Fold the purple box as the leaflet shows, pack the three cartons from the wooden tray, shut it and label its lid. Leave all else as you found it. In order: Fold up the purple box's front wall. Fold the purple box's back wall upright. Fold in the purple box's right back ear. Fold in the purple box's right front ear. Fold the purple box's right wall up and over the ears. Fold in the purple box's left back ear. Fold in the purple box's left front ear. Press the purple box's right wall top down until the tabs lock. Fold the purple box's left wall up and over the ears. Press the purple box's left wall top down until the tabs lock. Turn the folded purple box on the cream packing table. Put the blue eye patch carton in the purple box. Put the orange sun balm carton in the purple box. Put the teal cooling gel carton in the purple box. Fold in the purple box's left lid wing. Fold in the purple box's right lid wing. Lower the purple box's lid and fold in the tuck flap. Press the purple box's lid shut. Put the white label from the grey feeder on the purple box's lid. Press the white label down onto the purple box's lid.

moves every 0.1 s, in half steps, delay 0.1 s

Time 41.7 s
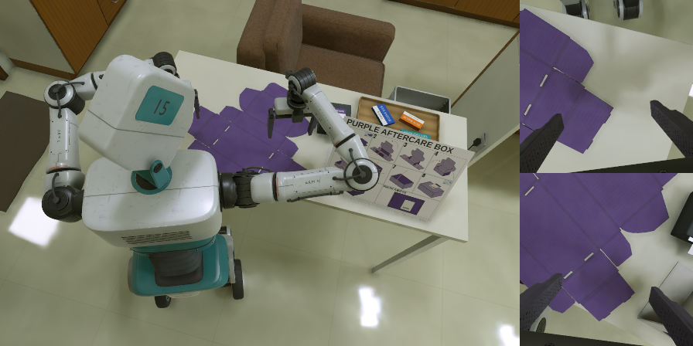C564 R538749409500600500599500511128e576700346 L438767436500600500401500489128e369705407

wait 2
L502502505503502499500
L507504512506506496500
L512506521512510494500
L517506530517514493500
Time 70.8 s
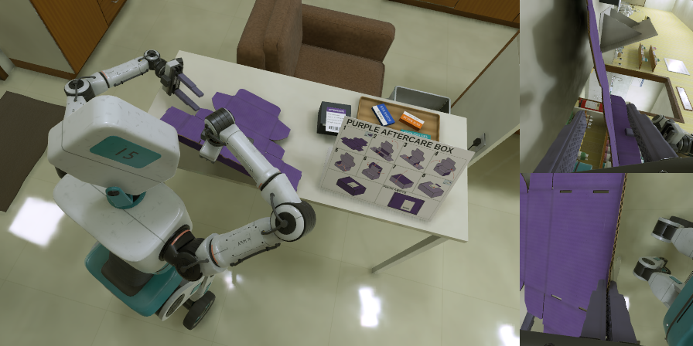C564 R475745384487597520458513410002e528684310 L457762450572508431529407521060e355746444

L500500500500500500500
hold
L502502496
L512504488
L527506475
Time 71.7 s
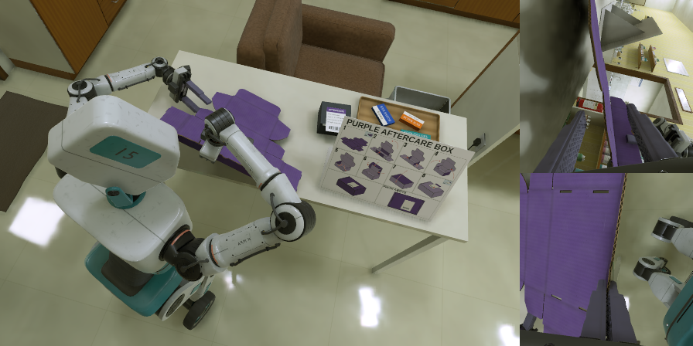C564 R475745384487597520459513410002e528684310 L468764440572507431530407522060e359749444

L546506456
L533502469
L517502484
hold
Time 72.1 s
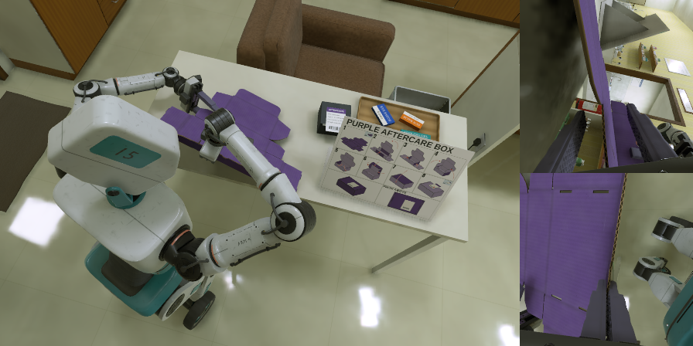C564 R475745384487597520459513410002e528684310 L477765431572507431530407521060e362749444

R500500500
hold
L500500500500500500460
L500500500500500500460
L500500500500500500460
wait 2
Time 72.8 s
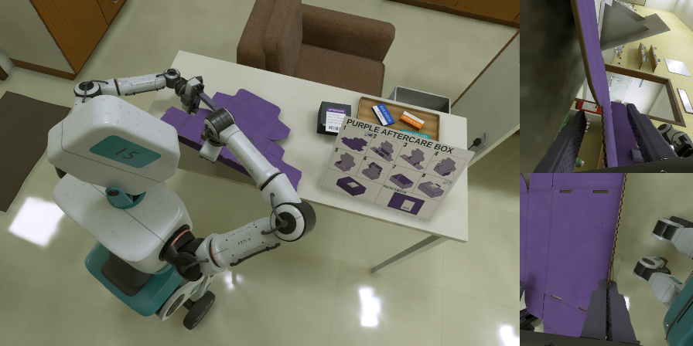C564 R475745384487597520459513410002e528684310 L477765430572507431530407521054e362749444

L500500500500500500460
L500500500500500500478
hold
hold
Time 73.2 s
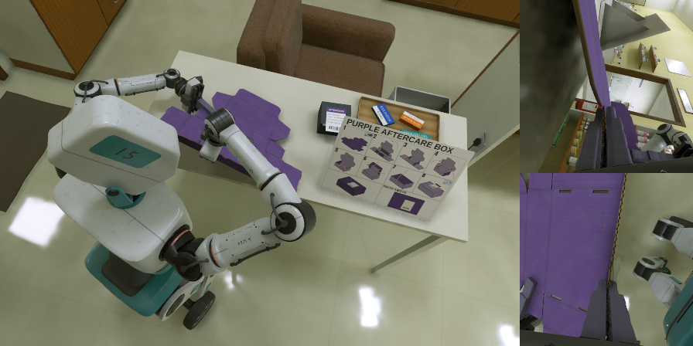C564 R475745384487597520458513410002e528684310 L477765430572507431530407521003e362749444

hold
R500500500500500500540
R500500500500500500540
R500500500500500500540
R500500500500500500540
R500500500500500500521
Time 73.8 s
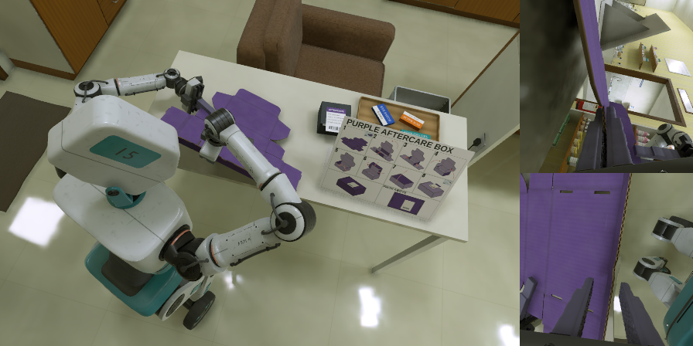C564 R475745384487597520458513410057e528684310 L477766430572507431530407521003e362749444

hold
R500492500 L501498503503500499500
R500478500 L499498506507502495500
R502466501 L499496511515506487500
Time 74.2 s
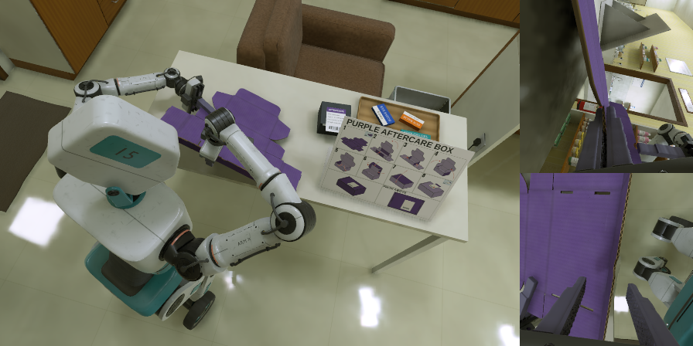C564 R475743384487597520458513410060e527683310 L477765431572508431529406518003e362749445

R511458501499502502500 L500494513524510483500
R528468502498502504500e502500487 L501494516527510482500
R547492503497504505500e512512484 L498494517527510480500
R561508503497506507500 L498494517526510479500
